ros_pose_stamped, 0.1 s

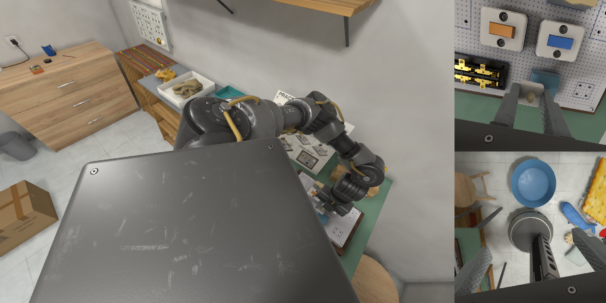R 310 -400 545, 0 0 -100, -64 -77 0, 110. L 500 254 103, -1 0 -100, 53 -84 -1, 29. Base. Head 80 52. Camera 63 74 822, 11 60 -79, 98 -17 0
right_pose: {position: {x: 0.3096, y: -0.3997, z: 0.5450}, orientation: {x: 0.939, y: -0.343, z: -0.002, w: 0.000}}
right_gripper: {position: 0.1100}
left_pose: {position: {x: 0.5002, y: 0.2544, z: 0.1026}, orientation: {x: -0.960, y: -0.278, z: 0.005, w: 0.002}}
left_gripper: {position: 0.0288}
base: {forward: 0.0000, left: 0.0000, turn_left: 0.000}
head: {pan: 1.395, tilt: 0.911}

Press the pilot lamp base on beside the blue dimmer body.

right_pose: {position: {x: 0.3097, y: -0.3998, z: 0.5448}, orientation: {x: 0.939, y: -0.343, z: -0.002, w: 0.000}}
left_pose: {position: {x: 0.5333, y: 0.1990, z: 0.0990}, orientation: {x: -0.958, y: -0.286, z: 0.001, w: 0.000}}
left_gripper: {position: 0.0008}
base: {forward: 0.0000, left: 0.0001, turn_left: 0.000}
